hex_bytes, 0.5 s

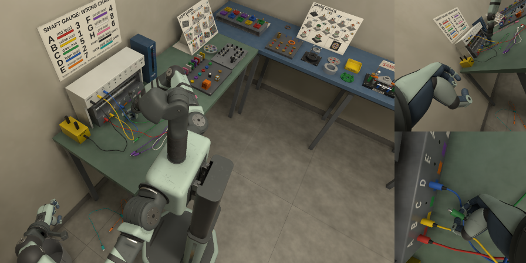R -342 1212 1033, -87 46 -19, 36 84 40, 2, tips 14 28 89, 15 48 91, 6 37 53, -9 36 47. L -439 1006 367, 12 91 39, 34 33 -88, 14, tips 14 -21 90, 14 -58 92, 5 -37 62, -8 -34 56. Base. Camera 2106, 7 79 62, 100 -8 0

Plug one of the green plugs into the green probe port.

8948108B77FF7FE80BFFF800800800800800800800800800800800800800800800800800800D5C800800800800800800800800800800800800800800800
